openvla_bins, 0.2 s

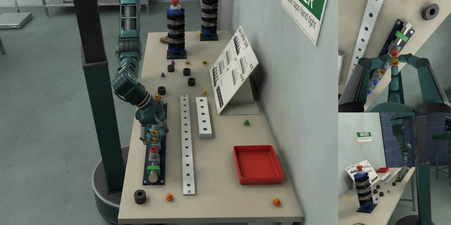R -60 95 1173, 4 81 58, -100 3 2, 19, tips 0 -19 152, 16 9 152, -15 9 152. Base. Camera 895, -3 -81 -58

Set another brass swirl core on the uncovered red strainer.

128 130 130 128 128 128 8 128 128 128 128 128 128 128 128 128 128 128 128
